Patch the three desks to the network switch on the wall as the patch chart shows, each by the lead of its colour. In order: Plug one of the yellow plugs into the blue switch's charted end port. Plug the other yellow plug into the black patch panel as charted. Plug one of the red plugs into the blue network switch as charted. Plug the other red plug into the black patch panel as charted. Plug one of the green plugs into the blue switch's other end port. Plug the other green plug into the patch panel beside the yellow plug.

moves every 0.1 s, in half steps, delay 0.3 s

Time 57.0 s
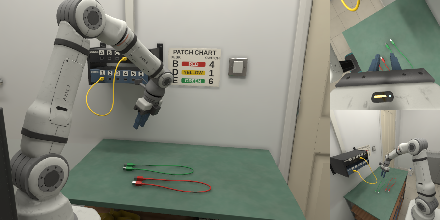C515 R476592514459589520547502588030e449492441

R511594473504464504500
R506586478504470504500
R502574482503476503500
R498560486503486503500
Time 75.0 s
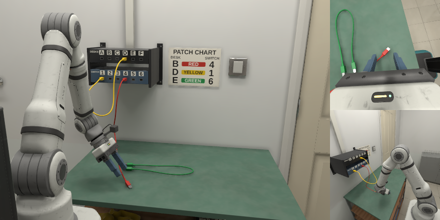C515 R461627495559580485477499403049e425497461

R509514497501500504500
R517528492501502507500
R520540492501502507500
R516540493501502507500
R509532495
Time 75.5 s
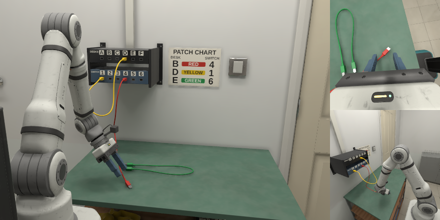C515 R462629494557581486477499403046e427499462

R507522496501500501500
R503512497
hold
hold
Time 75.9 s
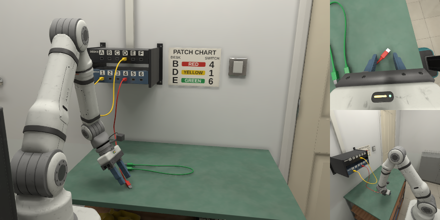C515 R465636493554583485476499403046e430502467

R501504501
R503508503
R503510503
R501510501
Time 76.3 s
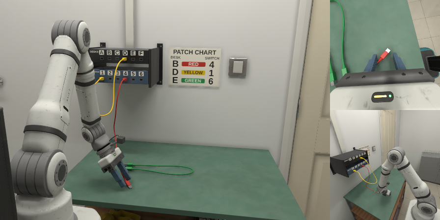C515 R465638493554583486476499403046e430502468

R500506500500502500500
hold
hold
R501500499500500500460
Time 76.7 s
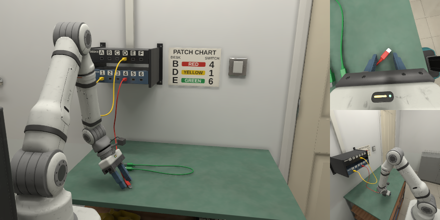C515 R465640493554583486476499403046e430504469

R500500500500500500460
R500500500500500500460
R500500500500498500460
R500500500500500500464
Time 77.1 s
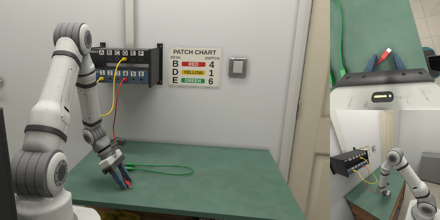C515 R466640493554583485475499403045e430504470

R500500500500500500500
hold
hold
hold
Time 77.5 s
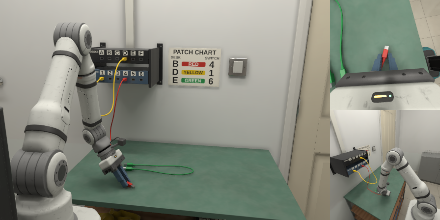C515 R465640493554583486475499403014e430504470

hold
hold
hold
hold
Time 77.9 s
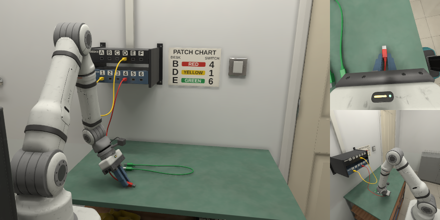C515 R465640493554583486475499403013e430504470

hold
hold
hold
hold
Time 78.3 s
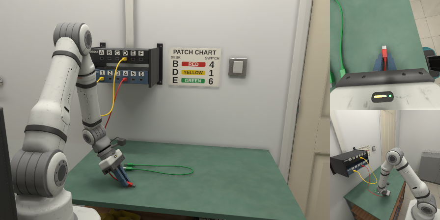C515 R465640493554583486475499403013e430504470

R496478498501498499500
R490458498500494497500
R470438495497486494500
R452432496495480491500
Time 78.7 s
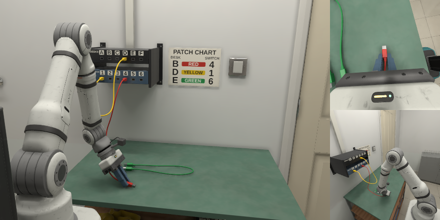C515 R465639493554583486476499403013e430503468

R434432496496472490500
R426438500496466490500
R425440507496462493500
R426440515496462493500
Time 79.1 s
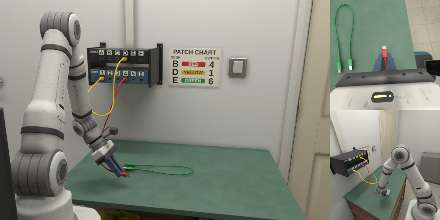C515 R458627493559580491486499401013e425497460

R427436522497462497500
R428430529499464501500
R429422536498464504500
R434418537498466507500
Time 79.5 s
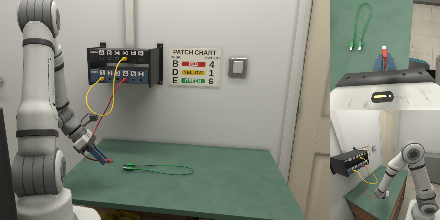C515 R443615494564577505513496401013e416490446

R438414539498466510500
R444410539498466513500
R448408538498464513500
R452406537498464513500
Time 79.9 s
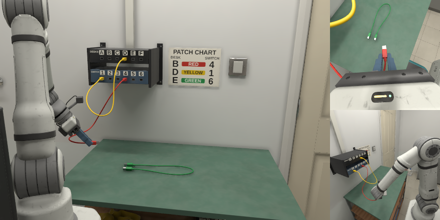C515 R427596502557580521540496408013e417485427

R458406534500464511500
R465404533502464511500
R473406533502462511500
R480408535504462510500
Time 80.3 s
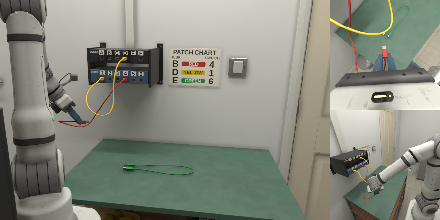C515 R418580509544584532559499419013e420483417

R487410536505462506500
R494412541507464504500
R506418544510464502500
R515424549510466499500
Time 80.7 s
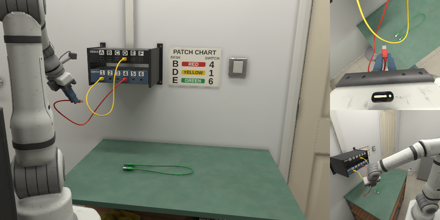C515 R413558516526585545580507440013e424483405

R528428553513468496500
R538430558513470493500
R550436565516472491500
R560442570516476488500
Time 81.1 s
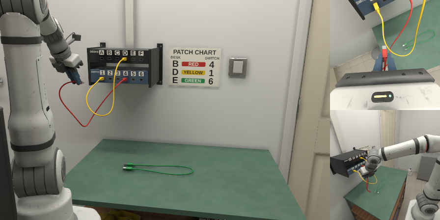C515 R415542526514582555592510462013e424483403

R564452571515480486500
R564460571512484486500
R556472566509490489500
R546484558507494490500
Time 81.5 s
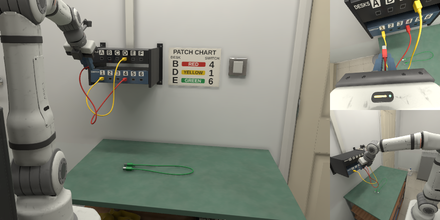C515 R427530540510575566598506479013e423483408

R531492548
R519496537
R508498523501500499500
hold
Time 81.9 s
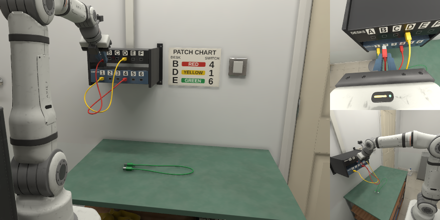C515 R436526552511571570599500485013e424483418

hold
hold
hold
R498500507504498502500
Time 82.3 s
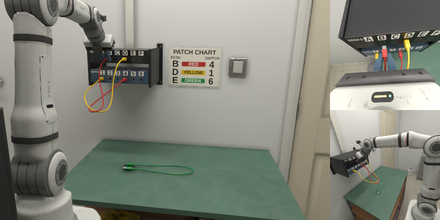C515 R437526555511570570599500485013e424484421

R495500513507498502500
R498500516
R500500514
R502500511
R502500511
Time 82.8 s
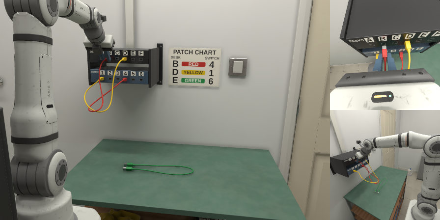C515 R437526556510568572599501485013e424484422

R504502513
R504502516
hold
R501502510
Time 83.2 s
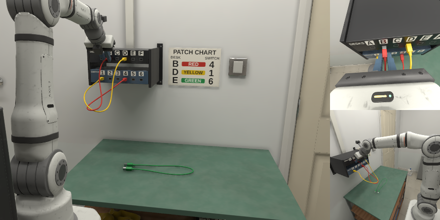C515 R437526559510568572599501485013e424484424

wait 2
R502502514503500500500
R504502521506498500500
R503502527
R505502531504500499500
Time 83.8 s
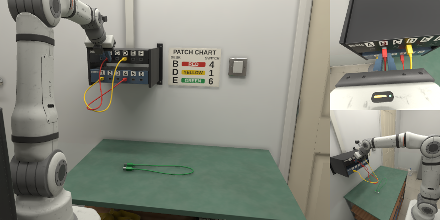C515 R437526559510569572599501485013e424484425

R505502531
hold
R505504528506500500500
hold
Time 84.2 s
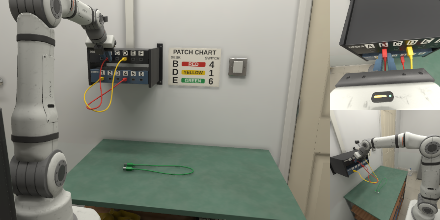C515 R437525561510568573599501486013e424485426

hold
hold
R505506526507500499500
R505506526509500497500
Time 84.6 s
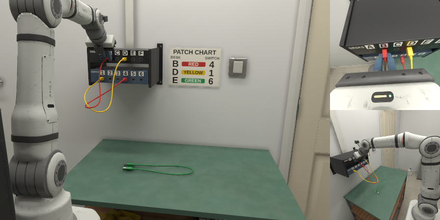C515 R437525561510568573599501486013e425485427

hold
hold
R504504516499500501500
R501502507493500501500
R501502501493500501500
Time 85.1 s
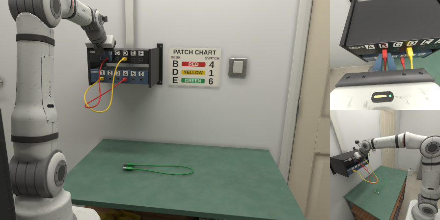C515 R437525561510566574599501486013e424484426

R500504497
R500504497
R500504494
hold
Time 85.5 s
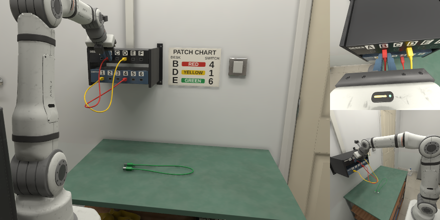C515 R437525561510568572599501486013e424484426

hold
R500504497
R500504500496500501513
hold
R500504500497500500500
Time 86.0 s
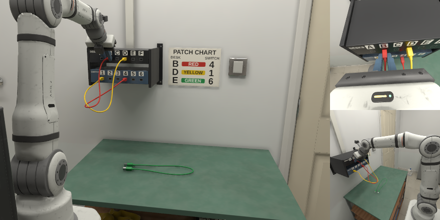C515 R437525561510568573599501486013e424484425

hold
hold
hold
R500498497
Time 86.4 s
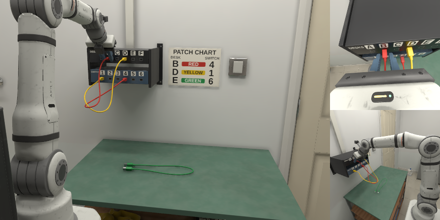C515 R437526561510569572599501486026e424485426

R500492492
R499482482
R500472462499500499500
R505466444497498497500
R524472423490492493500
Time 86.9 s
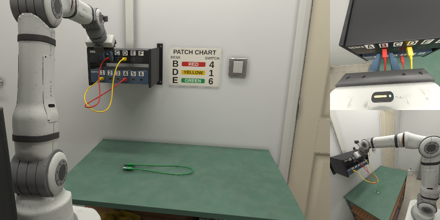C515 R437525560509569572599501486026e424484426

R544484415483486491500
R559504423479478489500
R564520437479474489500
R565534450480472491500
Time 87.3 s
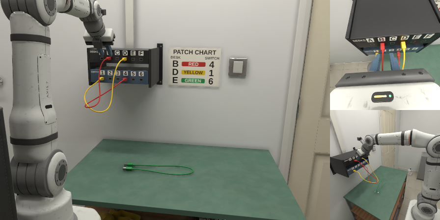C515 R439519550510571570599498488026e424483416

R562544458482470492506
R559558464485468495500
R556572469486468497500
R550590478486468500500
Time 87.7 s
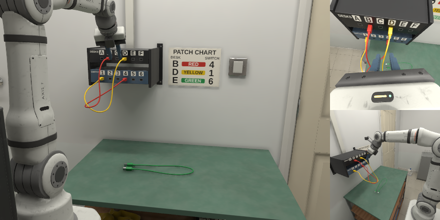C515 R453524535503580560599490509026e424483412

R541604489487468501500
R533612500489466502500
R525612507489464502500
R520614509490462501500
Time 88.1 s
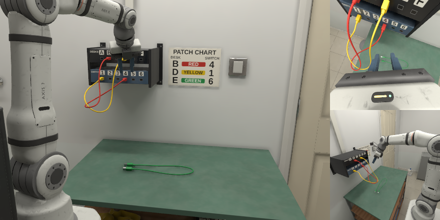C515 R464539530491585551594490532032e428484418

R515612513491462503500
R509610513494460503500
R507610513494460503500
R504610510497460503500
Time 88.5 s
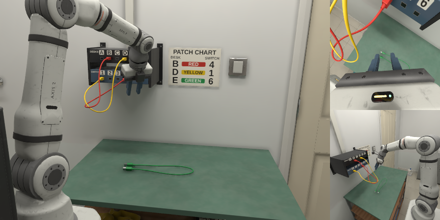C515 R469563531478589541583495555032e437487432

R503610509498460504500
R498610507501460507500
R494612505501462507500
R491612503503464509500
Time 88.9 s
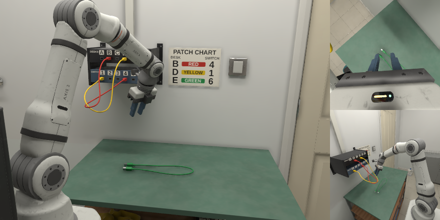C515 R470582533468589531567498574032e445491443

R489606500504468507500
R487594498504474507500
R487578498503480506500
R490560498503488503500
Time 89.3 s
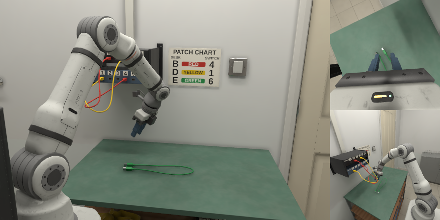C515 R469608535454587520542501591032e456504461

R493544498501494501500
R494524497
hold
hold
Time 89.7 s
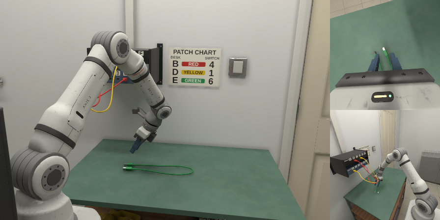C515 R467624534449585516530500595032e460511468

hold
hold
R497518506504492499500
R494536508507482499500
R493550510507478499500
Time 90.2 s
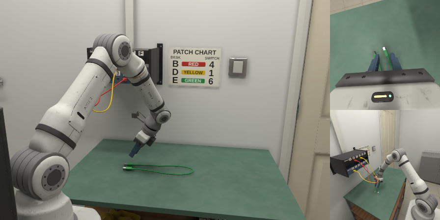C515 R466625534449585516530500595032e461511468

R493546507507480499500
R493536504506488500500
R496524501
R499512501
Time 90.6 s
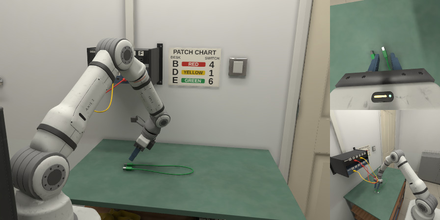C515 R465633536448585513519496598032e462517473

hold
hold
hold
R499504499
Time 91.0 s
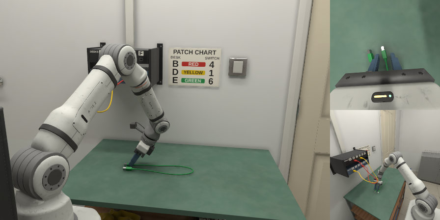C515 R465637536447584513515495599032e463519475

R499508499
R497510500
R497510500
hold
